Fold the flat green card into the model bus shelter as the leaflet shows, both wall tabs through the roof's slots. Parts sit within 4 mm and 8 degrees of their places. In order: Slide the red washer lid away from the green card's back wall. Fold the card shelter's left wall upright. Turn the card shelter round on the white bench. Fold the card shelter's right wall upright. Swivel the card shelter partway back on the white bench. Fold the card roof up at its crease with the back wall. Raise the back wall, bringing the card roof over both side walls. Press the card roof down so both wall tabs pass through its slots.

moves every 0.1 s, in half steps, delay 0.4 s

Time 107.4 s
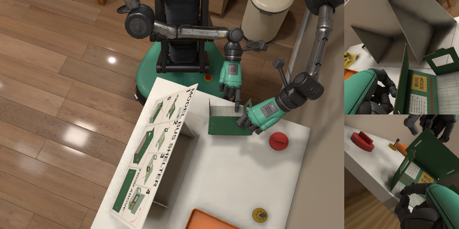C572 R543767356497592461492461408000t533578595i529610621m505541564r490538559l478538554e462723409 L551737321492600496590509543028t517483606i516424607m506456574r490460566l479461559e606698408

hold
hold
L501508496501510498500
Ri499492502 L503516492500518500500
L502516501499514502500
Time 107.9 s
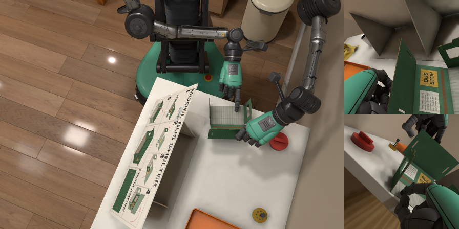C572 R543767356497592461492461408000t533578595i529610621m505540564r490538559l478538554e462723409 L551739313496600498589504546028t517483606i516424607m506456574r490460566l479461559e600699401

L503514509497504503500
L501508522496498505500
L500504532497496508500
L500498538496496511500
L501496540496496513500
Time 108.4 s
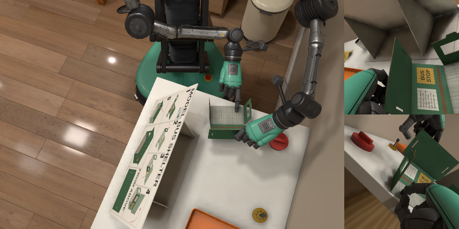C572 R543767356497592461492461408000t533578595i529610621m505541564r490538559l478538554e462723409 L551742313496600498593504538028t517483606i516424607m506456574r490460566l479461559e599699400

L502496543496496511500
L500496542494496511500
L500500538495496509500e530488544
Ri500492503 L501502534497498508500
L500502519
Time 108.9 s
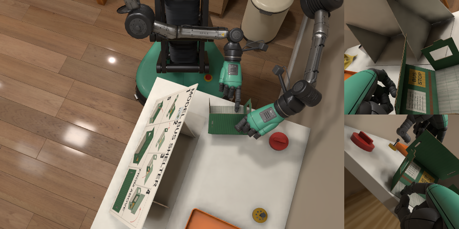C572 R543767356497592461492461408000t533578595i529610621m505540564r490538559l478538554e462723409 L551743321488599494591513540028t517483606i516424607m506456574r490460566l479461559e605701410

hold
L500500500
hold
L502500494
Ri499492503 L500500475504502495500
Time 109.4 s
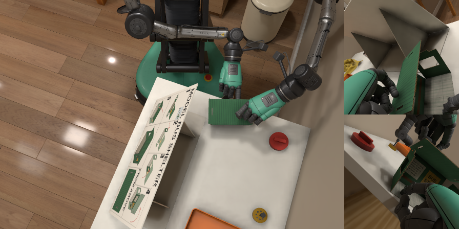C572 R543767356497592461492461408000t533578595i529610621m505541564r490538559l478538554e462723409 L551742330481598490588521542028t517483606i516424607m506456574r490460566l479461559e612698420

L499502453506504489500
R498508499 L498508442506504487500
L499514447504504487500
L499514460503504491500
L499512477502500494500
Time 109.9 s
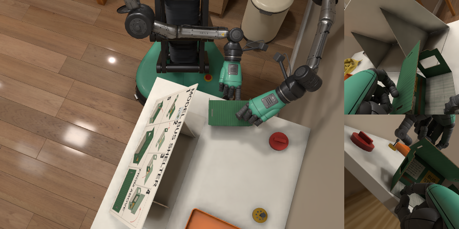C572 R543767356497592461492461408000t533578595i529610621m505541564r490538559l478538554e462723409 L551742329483598492589519542028t517483606i516424607m506456574r490460566l479461559e611699418

L499504502497498501500
L499494527495496509500i500499500
Ri499492502 L501490540494496511500
L502490543494496511500
L501496540496498511500
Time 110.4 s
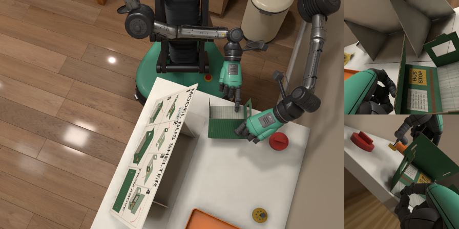C572 R543767356497592461492461408000t533578595i529610622m505541564r490538559l478538554e462723409 L551745317491600496591509540028t517483606i516424607m506456574r490460566l479461559e602701405

L501500536497500509500i500501500
L499500521
L500500506
hold
hold
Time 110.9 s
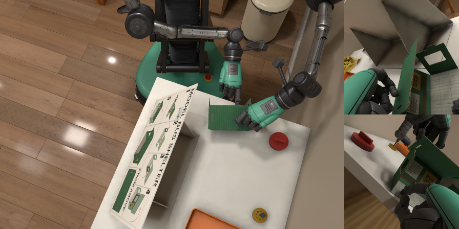C572 R543767356497592461492461408000t533578595i529610621m505541564r490538559l478538554e462723409 L551743326483598491589519542028t517483606i516423607m506456574r490460566l479461559e609701416

hold
Ri499492503 L499500510500500506500
L498500518501500515500
L499500516502500520500i500501501
L501504511501500523500e502506518
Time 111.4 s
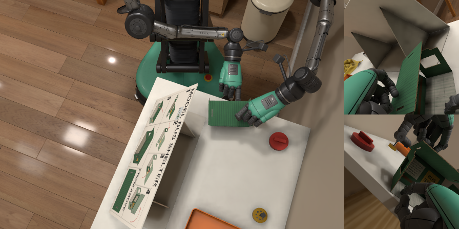C572 R543767356497592461492461408000t533578595i529610621m505541564r490538559l478538554e462723409 L551743329481598490588522541028t517483606i516423607m506456574r490460566l479461559e611700419

L501506511500500525500e498512518
L501506511501500522500
L490506516i500500499
L483506518500500500500
L488506511
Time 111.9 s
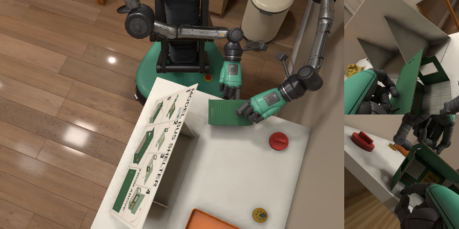C572 R543767356497592461492461408000t533578595i529610621m505541564r490538559l478538554e462723409 L550743333467594491585533542028t517483606i516424608m506456574r490460566l479461559e612701423

L497508503500500500500
Ri499491503
hold
hold
L508494496500500487500
